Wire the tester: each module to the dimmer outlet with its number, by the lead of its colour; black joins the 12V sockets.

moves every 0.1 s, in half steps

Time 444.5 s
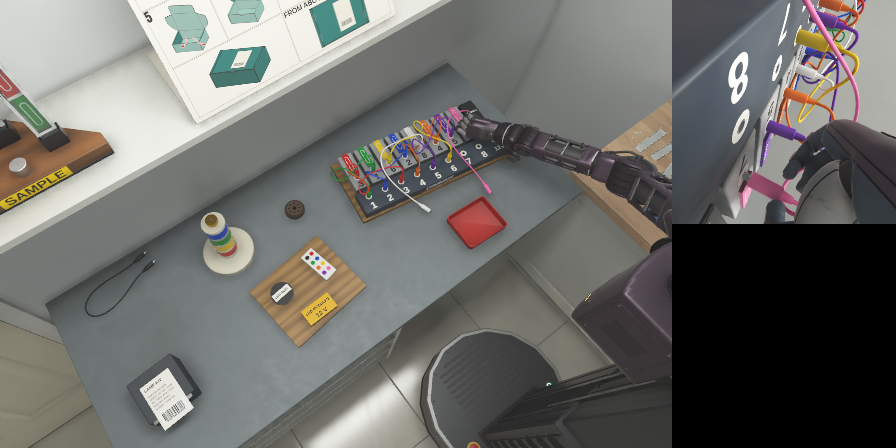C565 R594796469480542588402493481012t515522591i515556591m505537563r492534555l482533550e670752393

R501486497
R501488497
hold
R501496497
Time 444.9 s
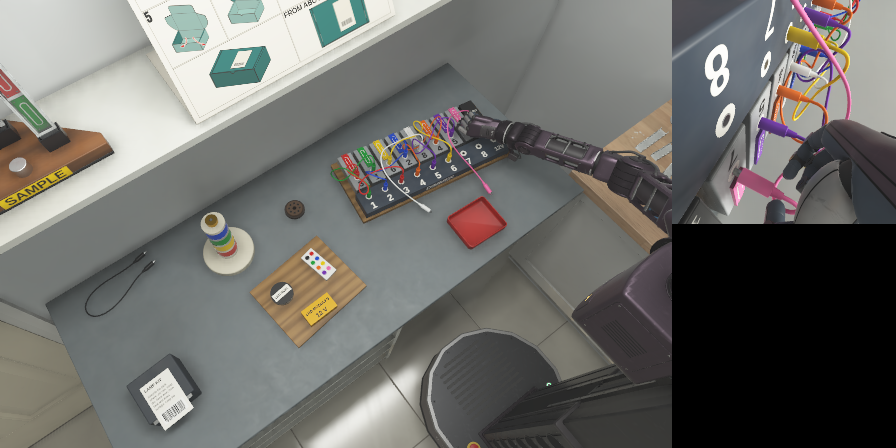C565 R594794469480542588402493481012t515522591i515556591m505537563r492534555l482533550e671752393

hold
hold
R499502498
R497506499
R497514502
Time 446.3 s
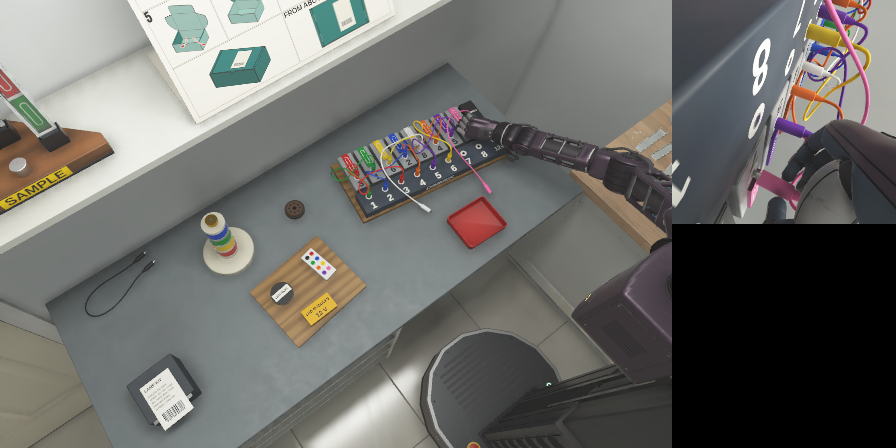C565 R594798470480542588402493481008t515525591i515554592m505537563r492534555l482533550e667750395

Rt500502500i501495500
Ri501495500
Rt500502500i500497500
Rt501507496i501492495m500500499r500500499l500500499
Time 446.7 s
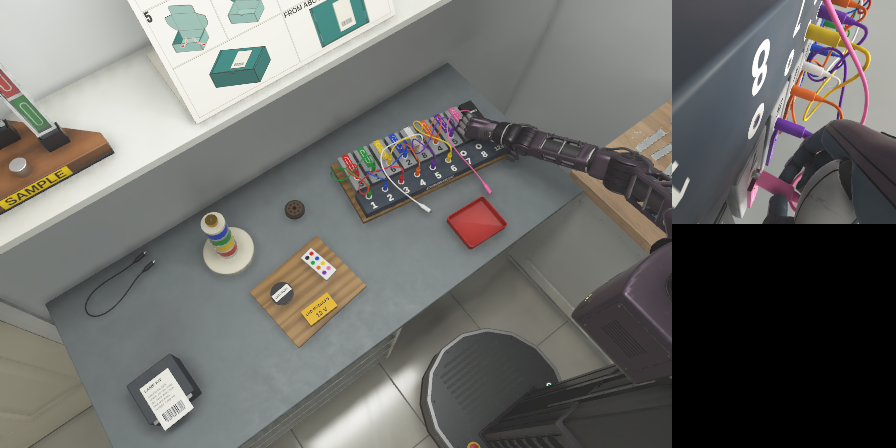C565 R593798470480542588402493481003t515527591i516549592m505537563r492534555l482533550e667750395

Rt502516490i503484488m500500497r500500497l500500498
Rt503522484i505479482
Rt503521486i505480484m500500497l501500498
Rt503522486i505479484m500500497r500500498l501500498
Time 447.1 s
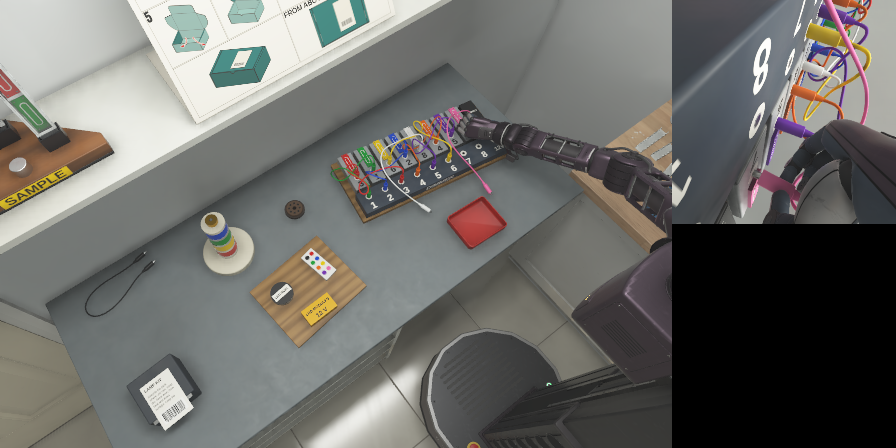C565 R594798470480542588402493481000t515530589i516547590m506537559r492534553l482533548e667750395

Rr500500498
Rt503522485i505478484m500500497r500500498l500500498
Rr500500498l500500498
hold
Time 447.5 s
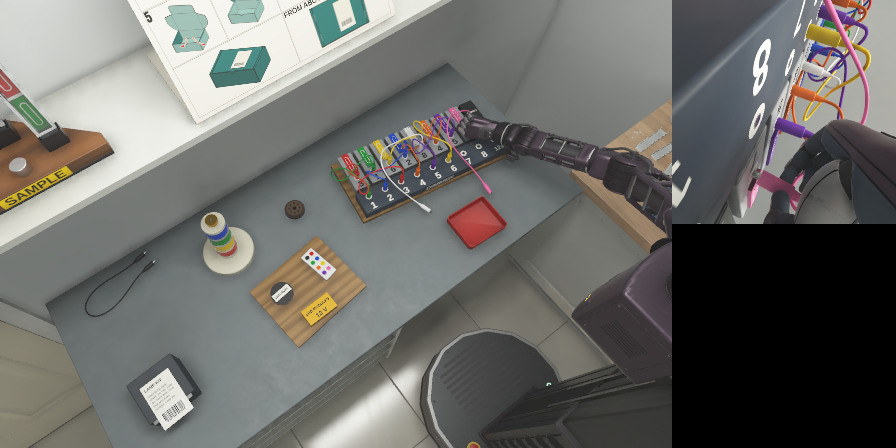C565 R594798470480542588402493481000t515530590i516547591m506537556r492534550l482533546e667750395

Rm500500498r500500498l500501498
hold
hold
R500500496i505478482m500501498r500501499l500501499
R500500493
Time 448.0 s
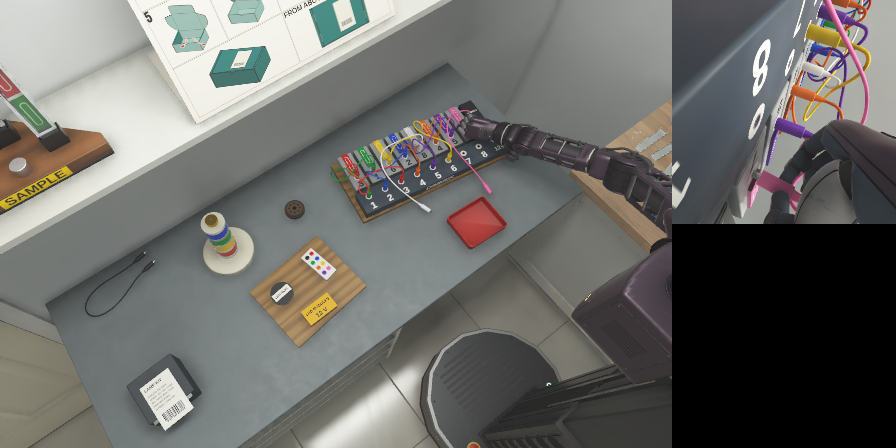C565 R594798470480542588402493481000t515530590i516547591m506537554r492534548l482534544e668750395

R499502491
R499502491
R500506493t504522484r499501499
R501508495
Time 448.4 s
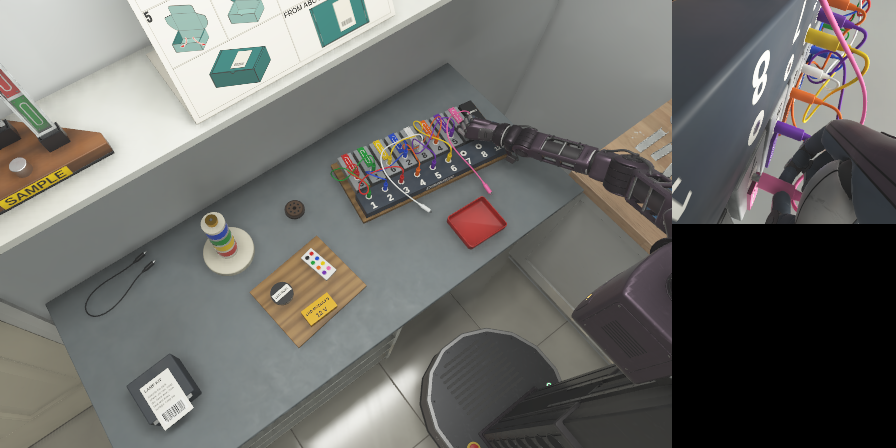C565 R593798469479542588402493480000t513530590i516547591m506538552r491535547l482535543e668751394

R503512498
R505516497
R506520499
R506524499
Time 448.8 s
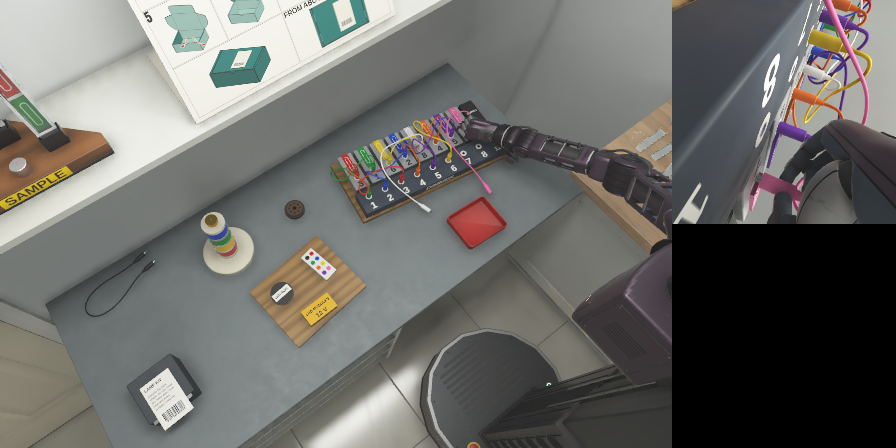C565 R594799469479542588402492480000t513530589i515548591m506538552r491536547l482535543e667750394

R509526499
R509528499
R509528499
hold
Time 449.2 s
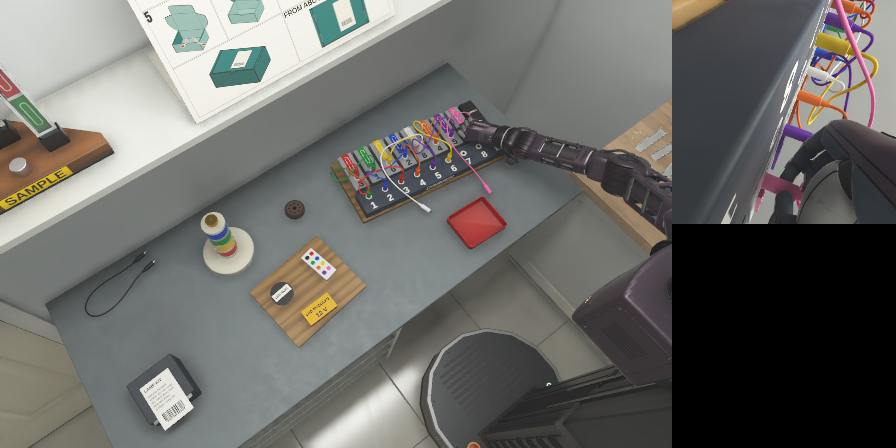C565 R594800469479542588402492480000t512531589i515548591m506538552r491536547l482535543e666750394

R504514500
R504506500
R502502499498500497500
R501498497496500498500
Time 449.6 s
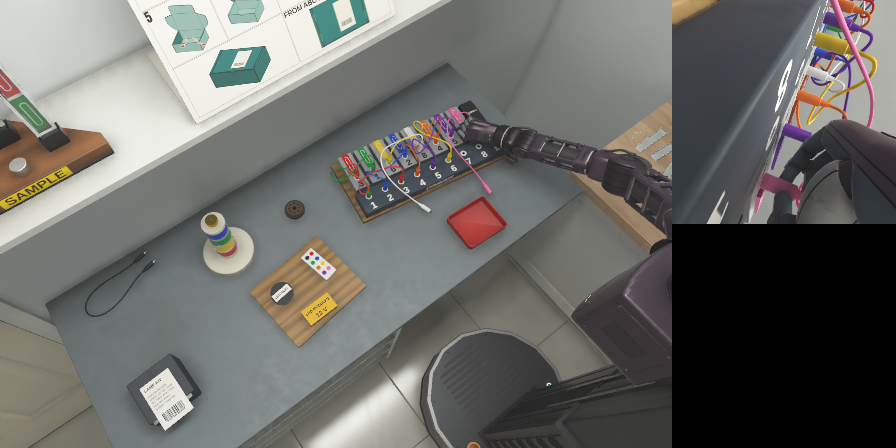C565 R594800469479543588402493480000t513531589i515548591m506538552r491536547l482535543e667750394

R501498497
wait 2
Rt503517489i504482487
Rt501506497i501493497
Rt500499500i500501500
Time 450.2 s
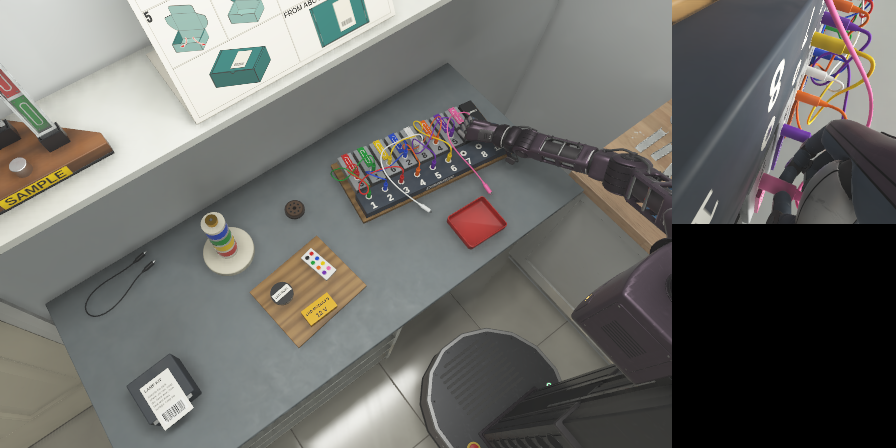C565 R594800469479544588402493481001t513530590i515549592m506538552r491536547l482535543e667750394

Rt500497500i500503500
Rt500495500i500504500
Rt501491501i499507499m500499504r500500503l501498502
Rt501495501i499507499m500500505r500499503l500499502
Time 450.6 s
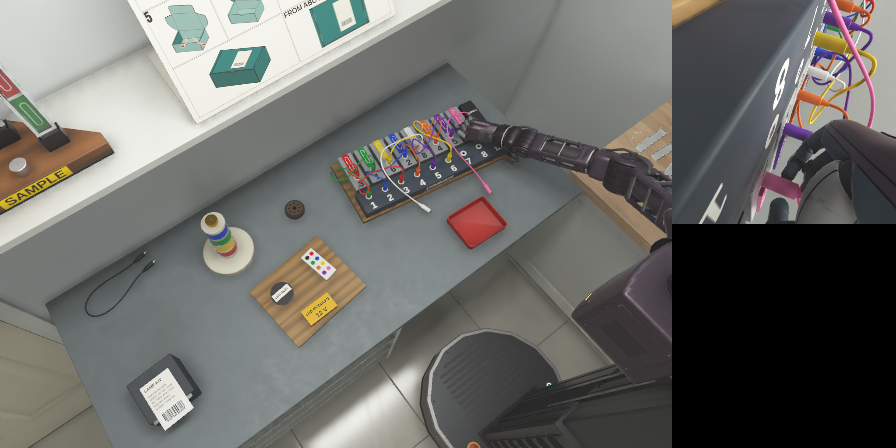C565 R594800469480544588402493481011t513523590i515555592m506537555r491535548l482534544e668750394

Ri499504500m500500506r500499506l500499505
Ri500500501m500500505r500500504l500499504
R498496497i500499500m500499504r500500503l500500503
R499494498i500499500m500499503r500500502
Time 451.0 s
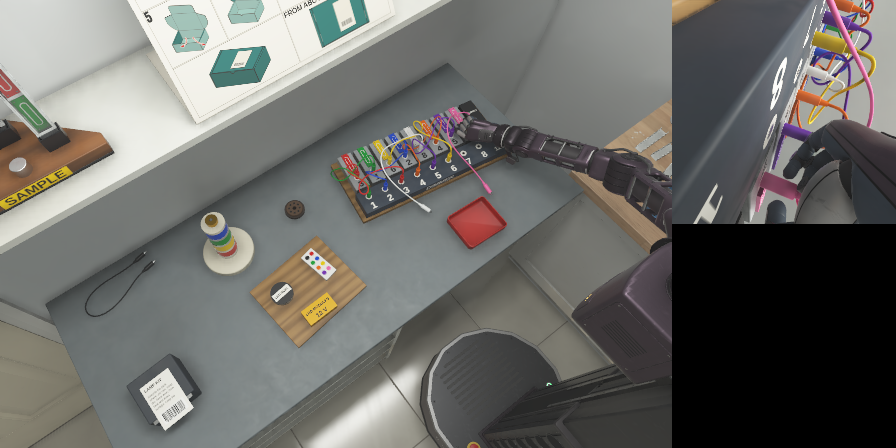C565 R594800469479544588402493481012t514522590i514557592m506537561r491535553l481533549e667750394

R501486497l501500501
R501478497
R500470496r500500501
R500468496l500500501
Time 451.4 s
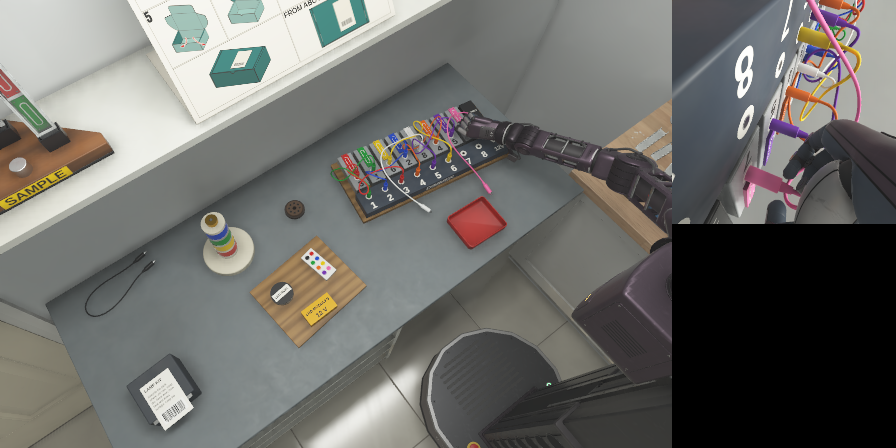C565 R594796469480544587402493481012t514522590i514557592m506536562r491534555l482533549e670750394

R500476496r500499501
hold
hold
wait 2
R499498498
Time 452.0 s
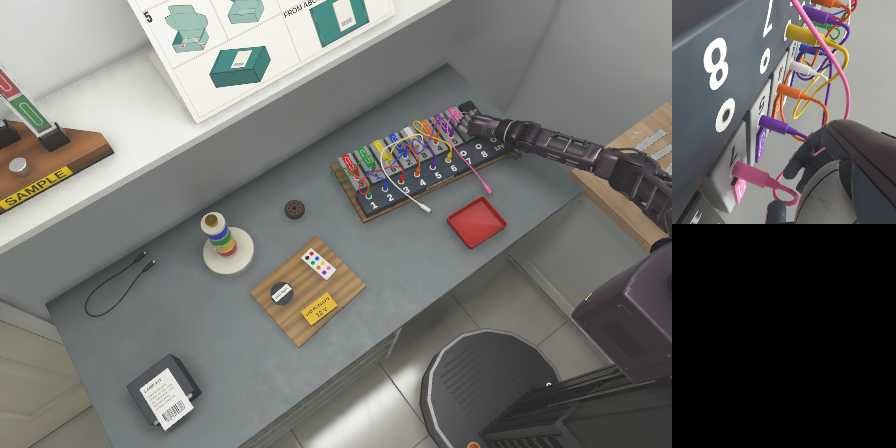C565 R594794469480544588402493481012t514522590i514557592m506536562r491534556l482533550e671750394

R498492489
R502482476
R507466464
R509446460
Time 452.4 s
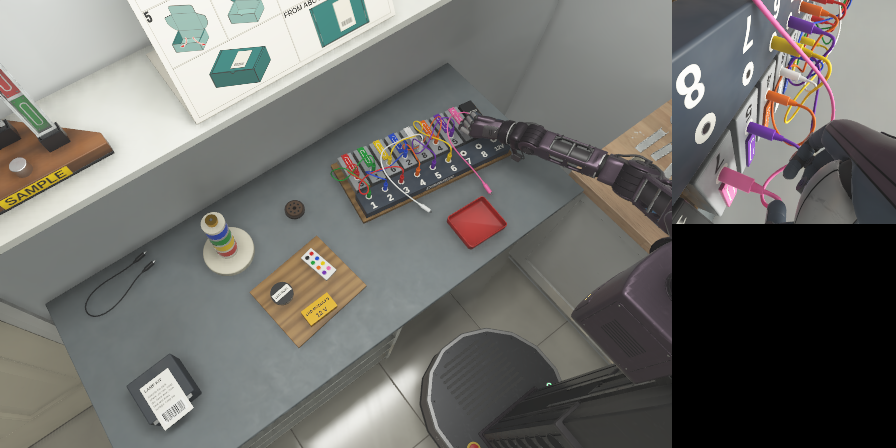C565 R595790465479544587402493481012t514522590i514557592m506536562r491534556l482533550e675753391

R509434467
R505436481
R502430492499498498500
R499412491492496498500
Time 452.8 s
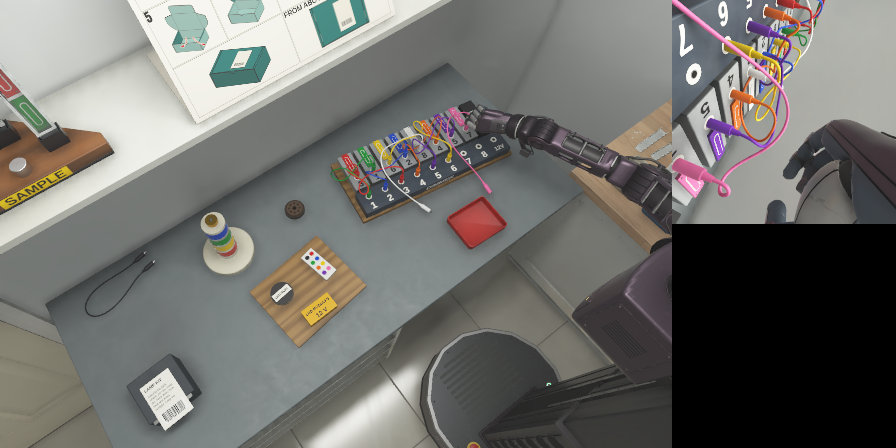C565 R596777462479545587402493480012t514522590i514557592m506536562r491534556l482533550e680754389

R501408481481492495500
R505428465466486490500e529436538
R508464451453480483500
R509488444444476479500
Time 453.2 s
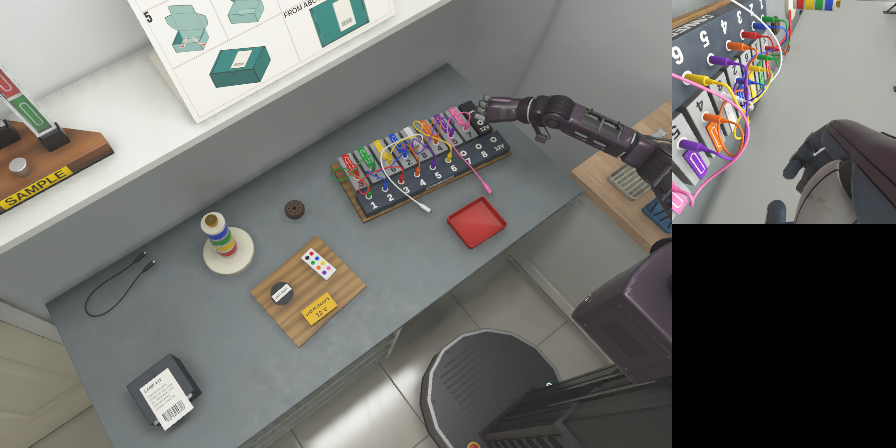C565 R597767455476564573404495473012t514522590i514557592m506536562r491534556l482533550e685744396

R508506442442476476500
R507518440441474474500
R507530440440474473500
R507540440442474472500
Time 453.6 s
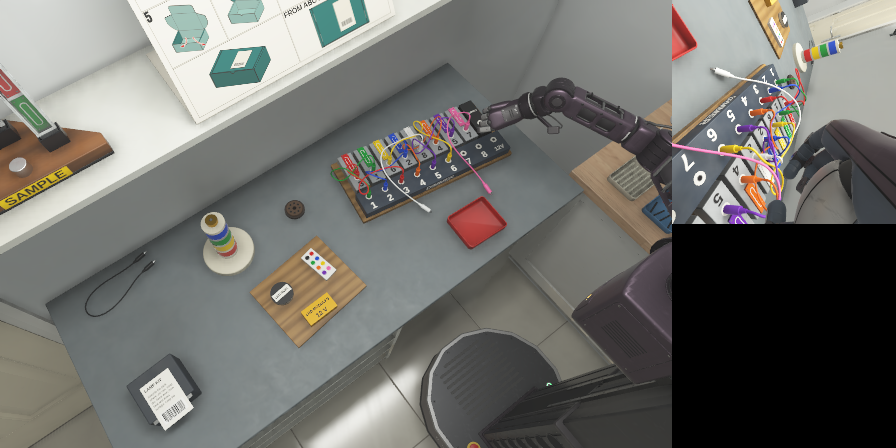C565 R599771443480590539409498458012t514522590i514557592m506536562r491534556l482533550e683737400

R505558441444474468500
R503580442449474467500e434504506
R502602448454478469500e430500506
R504618459463484473500e426500504
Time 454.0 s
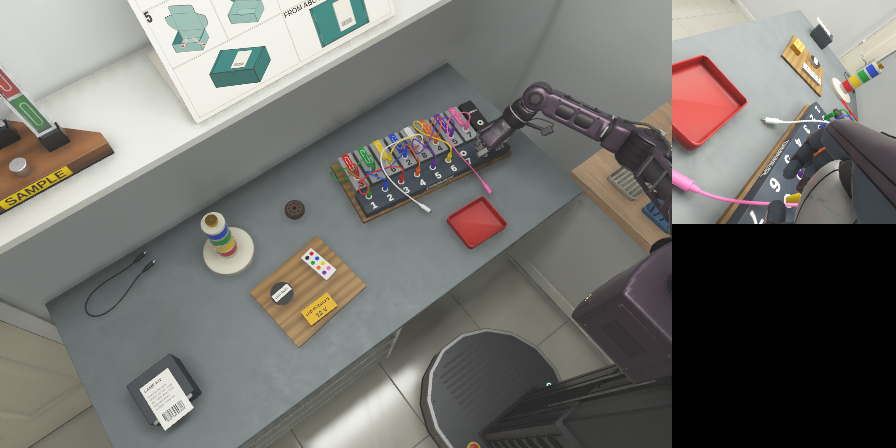C565 R600788432495600506417499445012t514522590i514557592m506536562r491534556l482533550e671737402

R503612470475488480500e428510496
R503586482486494487500
R501552490494496494500
R501524495
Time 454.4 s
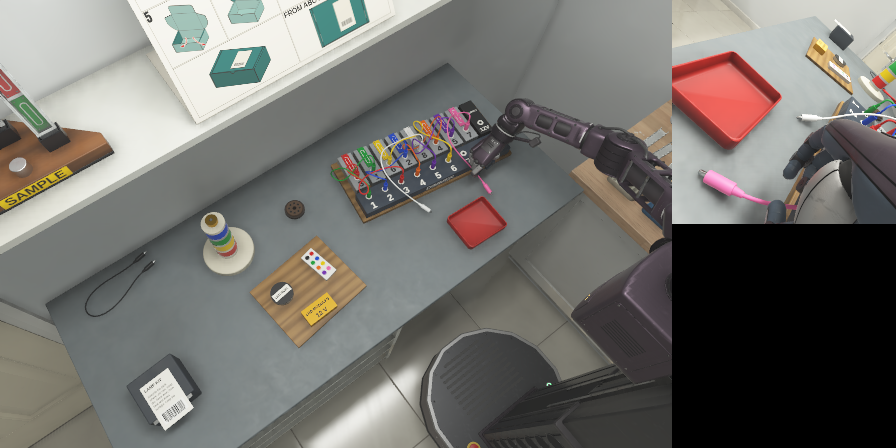C565 R601803429503600496419500441012t514522590i514557592m506536562r491534556l482533550e660739401

hold
R501500497
hold
R502500496
R508512486
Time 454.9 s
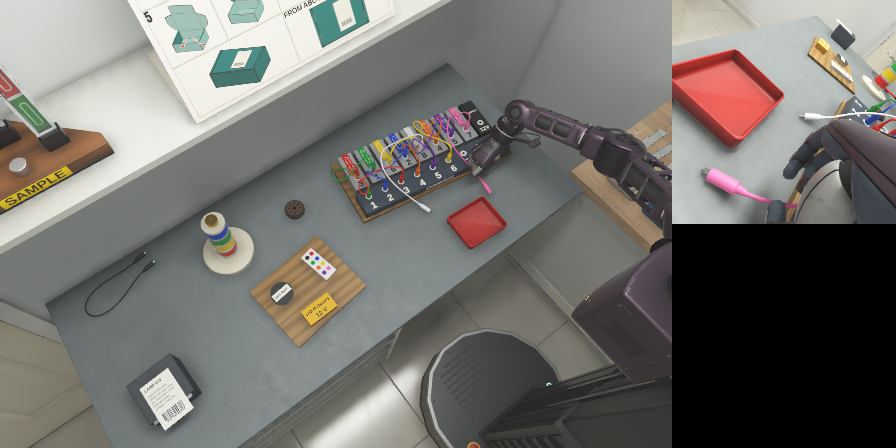C565 R601803429503600496419500441012t514522590i514557592m506536562r491534556l482533550e659740400

R517528474
R524544465
R525548467
R516542477497500499500
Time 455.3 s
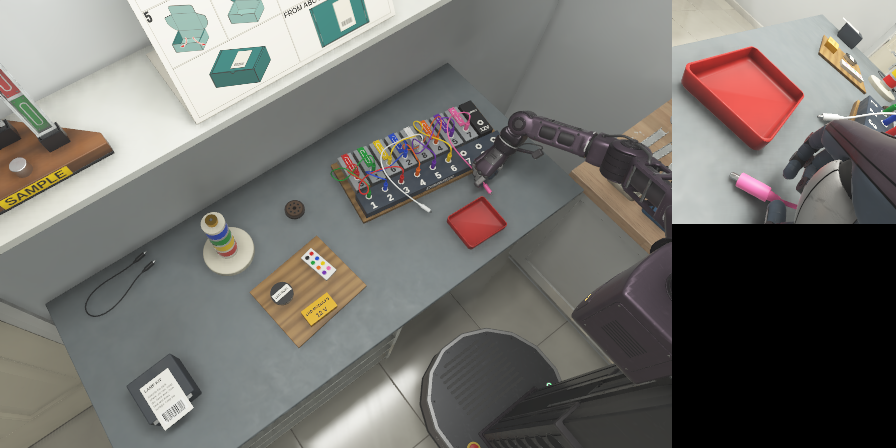C565 R604809425503600496419500441012t514522590i514557592m506536562r491534556l482533550e665744398

R507530489
R500516496
hold
hold
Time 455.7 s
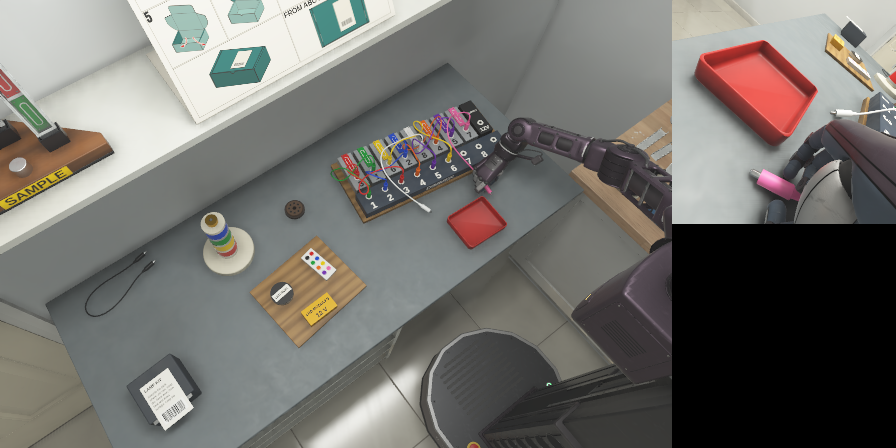C565 R606814423503600495419500441012t514522590i514557592m506536562r491534556l482533550e663746397

hold
Rt501505500i501495500
hold
Ri501495500
Rt500502500i500495500
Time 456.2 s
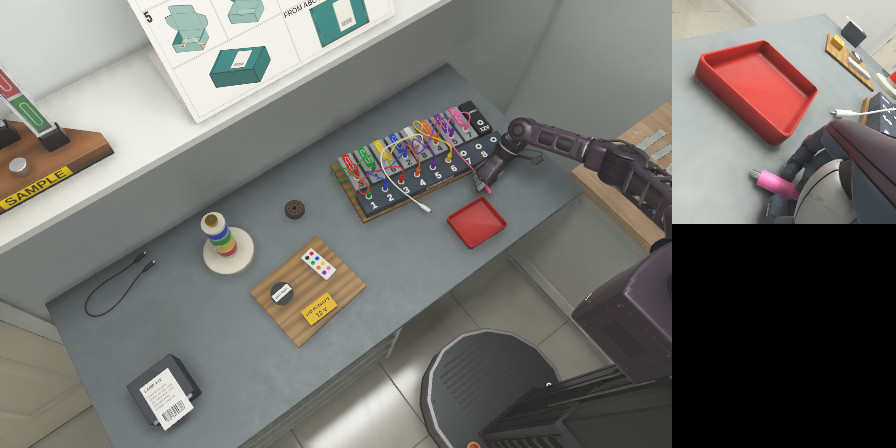C565 R606814423503600495419500441005t515527591i515552592m506536562r491534556l482533550e663746397

Ri500495500
Rt500496500i501495500
Rt500499499i500498499
Rt500503498i500497498m500500499r500500498l501500498
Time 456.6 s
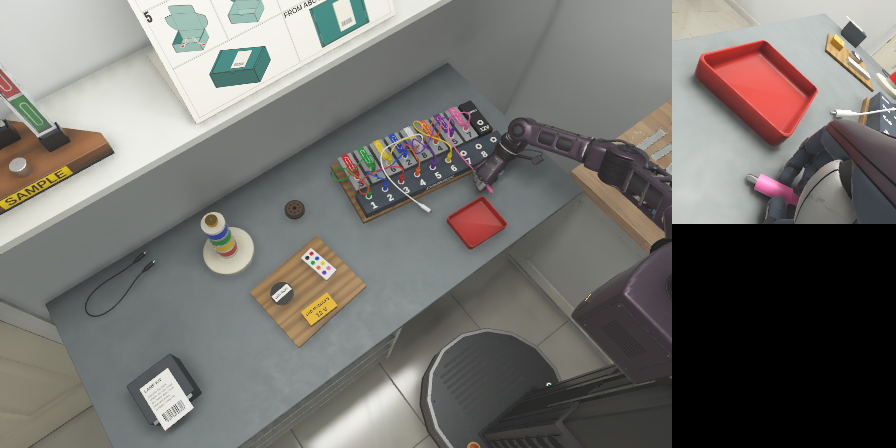C565 R606814423503600495419500441005t515525590i515548592m506536562r491534555l482533550e663746397

Rt501508497i501496497m500500497
Rr500500497
Rt501507497i501494497m500500497l501500498
Rm500500497r500500498
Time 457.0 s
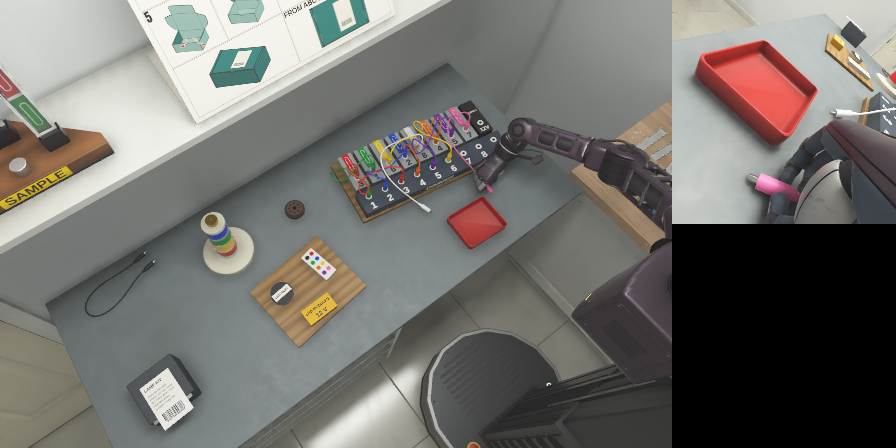C565 R606814423503600495419500441002t515528589i516547591m506536558r491533553l483533547e663746397

R498496497r500500498l500500498
R498492497m500500497r500500498l500500498
R499488498
R501484497t500506498m500500497r500500498l500500498
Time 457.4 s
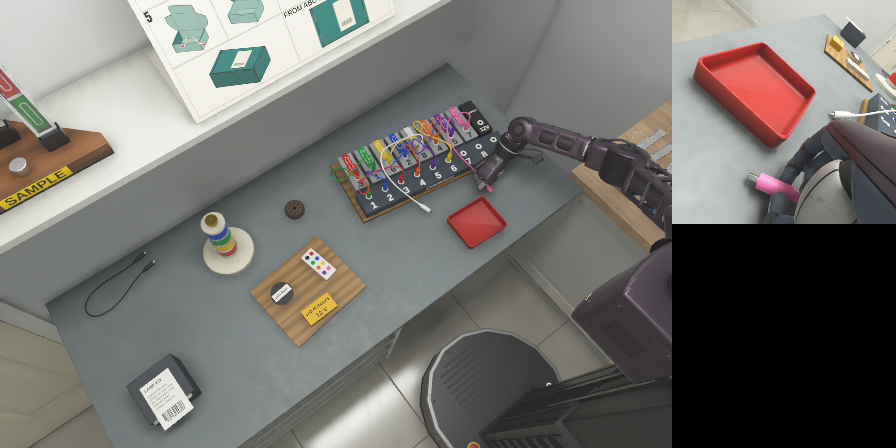C565 R606813423503600495419500441002t515528589i515547591m506536555r492533550l482533545e664746397

R501486497
hold
R499496498t501506498m500501499r500501499l500501499
hold
hold
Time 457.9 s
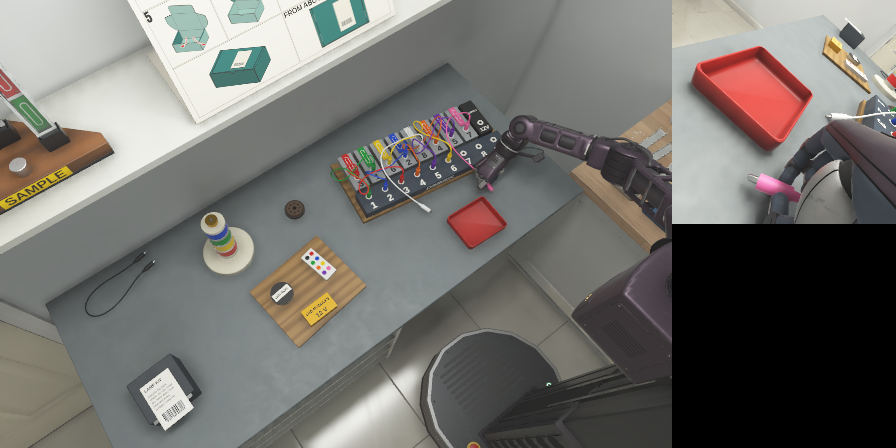C565 R606812423503600495419500441002t514528590i515547591m506537553r492534549l482534544e665745398

R499482498503502501500t502509496i502491495r500501499l500501499
R499460498504502502500t502516491i503484490m500500501l500501500
R498424504508504507500t504524484i505478482r500501500e548466518
R493396508515506510500r500501500
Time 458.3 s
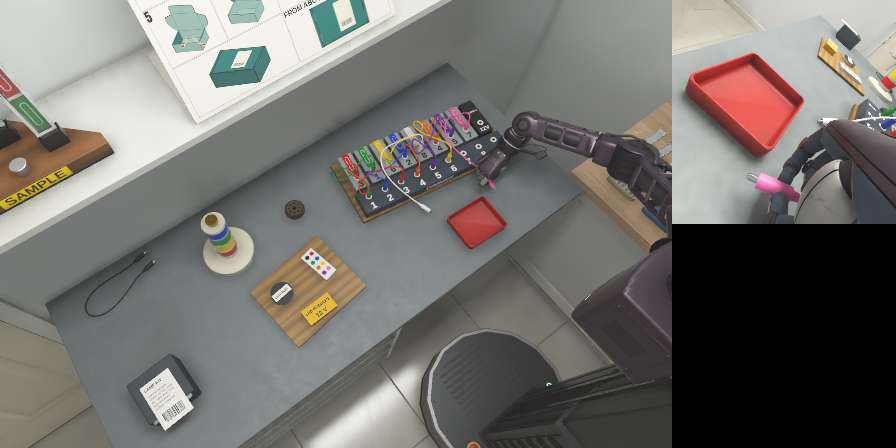C565 R605805423502600498419500442001t515528590i516547591m506537553r492535548l481535543e670742399

R487382517526510517500t504525483i505478482m500501500r500501499
R480386521536514523500m500501499l500500499
R477408528546518527500
R474428531549520529500
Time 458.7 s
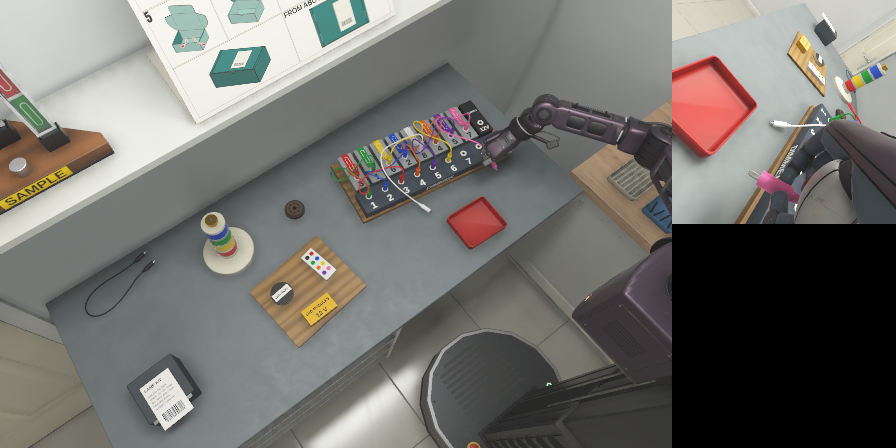C565 R602787428492598515415501448000t515529590i516547592m506538553r492536547l481535543e682734402

R474448531554520529500
R473460532556520528500
R473472532556520525500
R470480532555520523500
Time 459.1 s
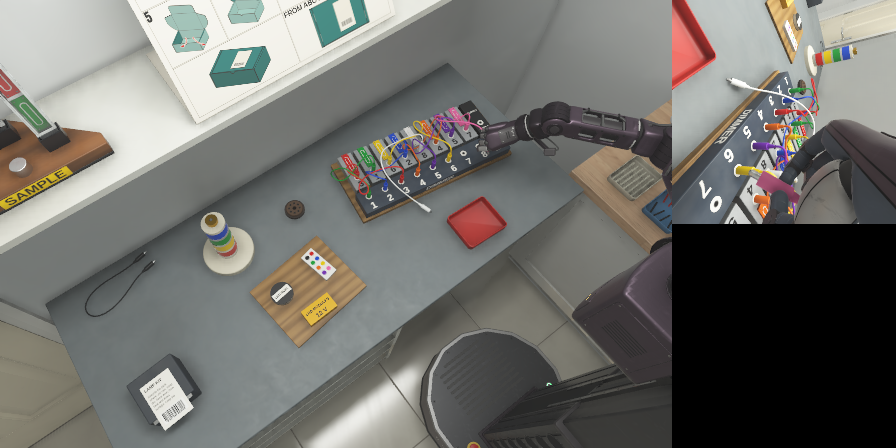C565 R597776436479582554408501462000t515529590i515547592m506538553r492536547l481535543e688734400

R470488532557520522500
R468494533559520521500
R473508532556518516500
R476524530549518513500
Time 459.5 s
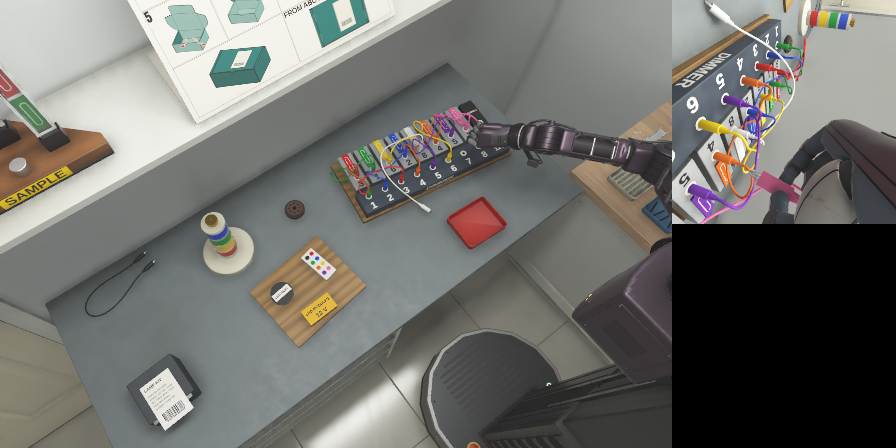C565 R591774444478554581404500474000t515529590i515547592m506538553r492536547l481535543e686745395

R483552522537514508500
R489576513524510505500
R498586504
R500578500506502499500
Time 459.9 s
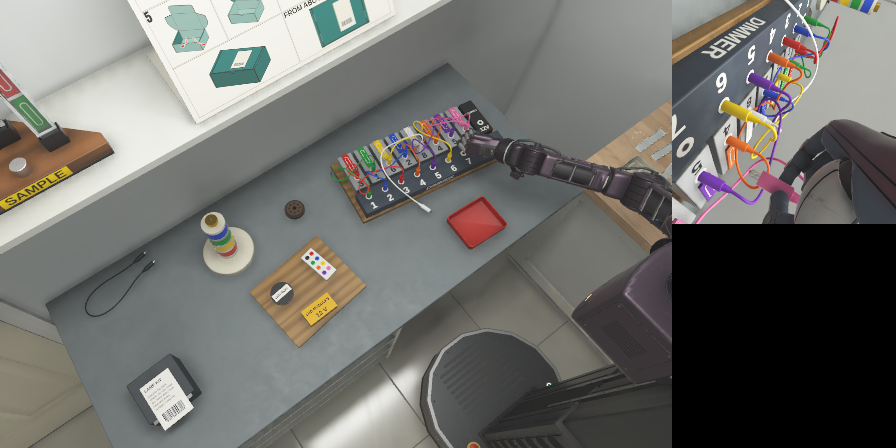C565 R588785447481538590402500480000t515529590i515547592m506538553r492536547l481535543e679759385

R502556499
R501536497
hold
R499506498
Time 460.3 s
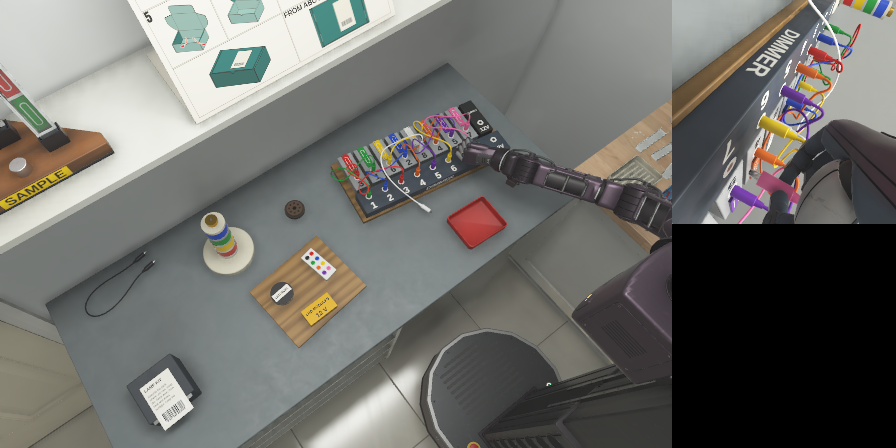C565 R589793447482537591402500480000t515529590i515547592m506538553r492536547l481535543e677763382

R499500498
hold
hold
R499504503
R500510504
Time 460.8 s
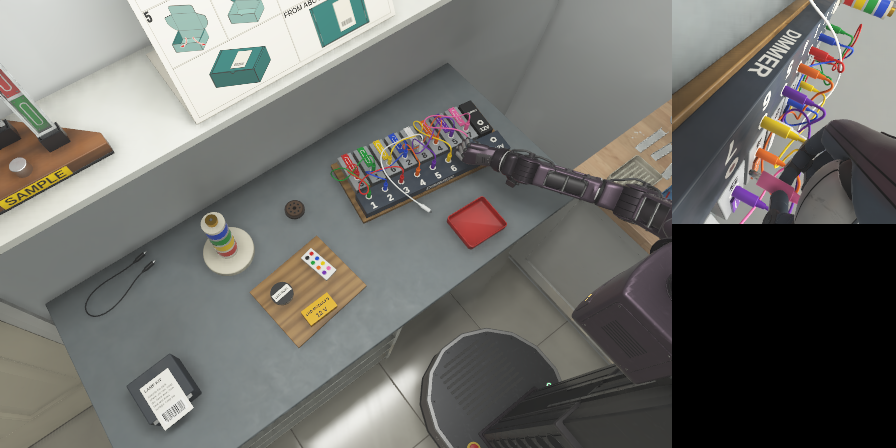C565 R589794448482537591402500480000t515529590i515547592m506538553r492536547l481535543e677763382

R500514504
R500514500
R499512498
R499508498
